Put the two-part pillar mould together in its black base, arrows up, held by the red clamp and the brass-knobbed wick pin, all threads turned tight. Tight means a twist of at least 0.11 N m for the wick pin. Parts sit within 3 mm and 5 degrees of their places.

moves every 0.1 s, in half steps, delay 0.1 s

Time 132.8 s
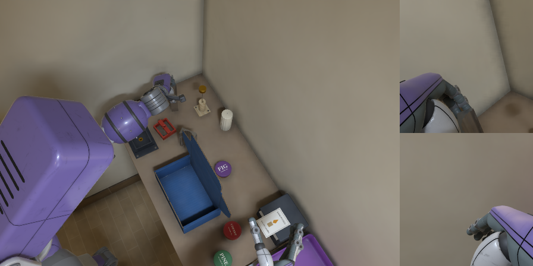C562 R543700296507491599595530496096t515488623i521606624m504606625r487607622e470747215 L476773436523595522517519403052t515488624i524421625m506421625r490460564e408739356

L500498500r500500497
L499482498r500500497
L497466495500498500500r500499497
L489450480500496500500
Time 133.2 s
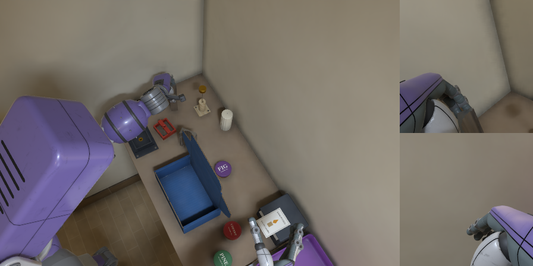C562 R543700296507491599595530496096t515488623i521606624m504606625r487607622e470747215 L476771436523595522517519403051t515487624i524422625m507421625r490460560e408739356

L480446460498492499500t504459488m499520494r500499498
L461452436498488499500
L446462420496484499500r500499498e462530465
L434476413494482498500
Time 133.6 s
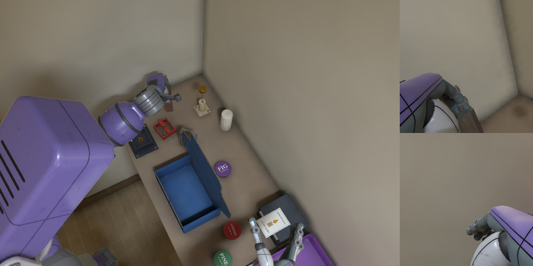C562 R543700296507491599595530496096t515488623i521606624m504606625r487607622e470747215 L470761426522595523524518405051t515487624i524422625m506421625r490459557e405742353

L426488410494478498500
L420502411494478498500
L422508411494478498500e449530441
L431512422494480500500
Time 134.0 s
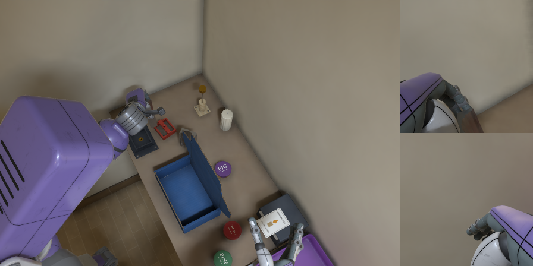C562 R543700296507491599595530496096t515488623i521606624m504606625r487607622e470747215 L455759408520595523537514408051t515487624i524422625m506421625r490458556e395749343

L443514432494484500500
L462518449496488501500
L476520465498490499500
L490514483
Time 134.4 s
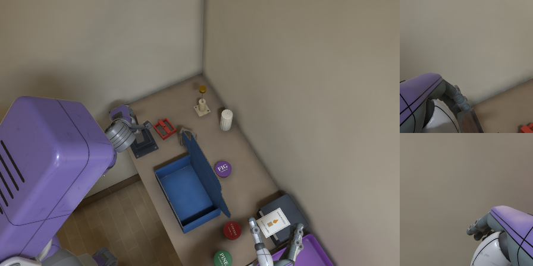C562 R542700296507491599595530496096t515488623i521606624m504606625r487607622e470747215 L444763396518596522547511412051t515487624i524422625m506421625r490458556e387753333

hold
L500500500498500501500
hold
hold
